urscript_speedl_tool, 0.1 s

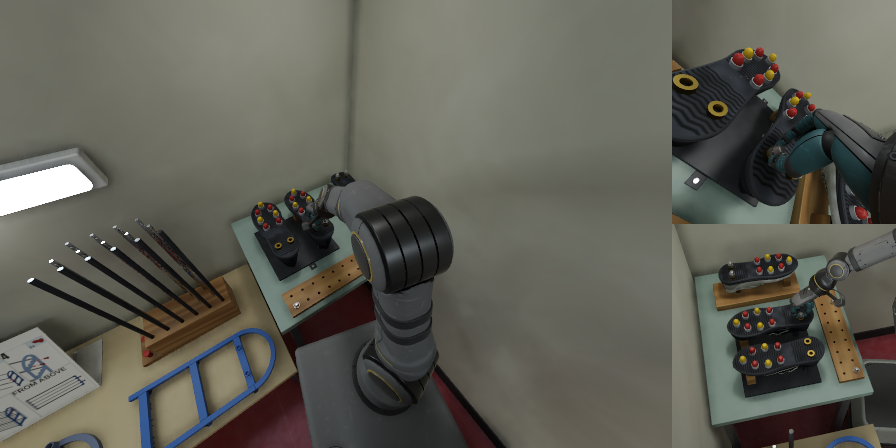R -68 552 485, 0 100 -1, -49 1 87, 5, tips 13 28 104, 15 53 106, 5 38 53. Base. Camera 1489, 0 75 66, 100 0 0

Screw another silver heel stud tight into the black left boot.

speedl(in_tool([0.004, 0.001, 0.008, 0.02, 0.00, 1.30]), a=5)
rq_move(255)
set_thumb([0.000, 0.000, 0.000])
set_index([0.000, 0.000, 0.000])
set_middle([0.000, 0.000, 0.000])
set_base([0.000, 0.000, 0.00])
